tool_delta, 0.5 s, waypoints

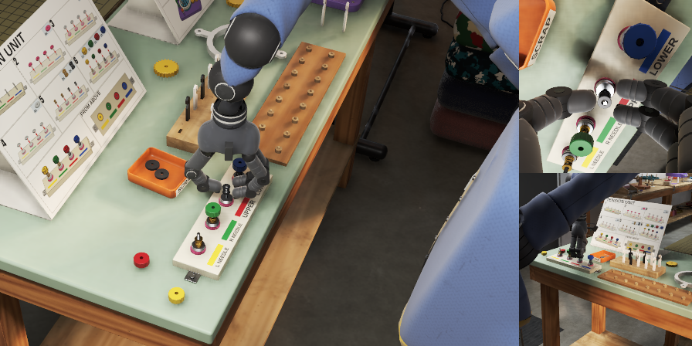R 5 1162 1163, 0 100 0, 100 0 2, 18, tips 0 -21 159, 15 20 160, -15 20 160. Base. Camera 2071, 4 69 72, 100 -6 0

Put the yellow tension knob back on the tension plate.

R500502510500500500500t500500500i500500500m500500500 B500500500
